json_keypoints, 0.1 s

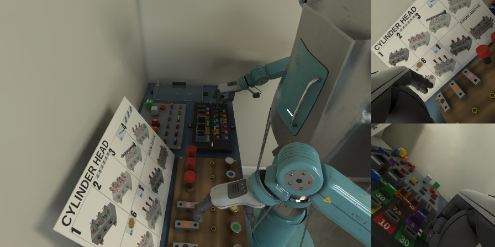R 294 -338 29, 33 0 -94, 94 0 33, 0, tips 21 44 80, 17 48 124, 6 44 74. L 306 274 147, -3 0 -100, -100 0 3, 96, tips 15 12 123, 21 -106 124, 4 -106 125. Base. Camera 374 547 647, 6 -76 -64, -100 -8 0
{"right": {"points": [254.5, -338.1, 142.4, 284.6, -337.6, 25.8, 303.5, -337.6, 32.4], "thumb": [21.5, 44.5, 80.1], "index": [17.2, 47.9, 124.5], "middle": [5.9, 43.6, 74.4]}, "left": {"points": [308.9, 274.1, 267.3, 247.6, 274.1, 149.0, 363.5, 274.1, 145.7], "thumb": [15.1, 12.0, 123.1], "index": [21.2, -105.7, 124.2], "middle": [4.1, -106.2, 125.3]}, "base": [0.0, 0.0, 0.000]}

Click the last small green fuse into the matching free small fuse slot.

{"right": {"points": [254.6, -338.0, 146.0, 284.5, -337.6, 29.3, 303.4, -337.6, 35.9], "thumb": [21.2, 44.3, 80.1], "index": [16.8, 47.9, 124.2], "middle": [6.0, 43.7, 75.1]}, "left": {"points": [309.2, 274.2, 267.2, 247.8, 274.2, 148.9, 363.8, 274.2, 145.6]}, "base": [0.0, 0.1, 0.000]}
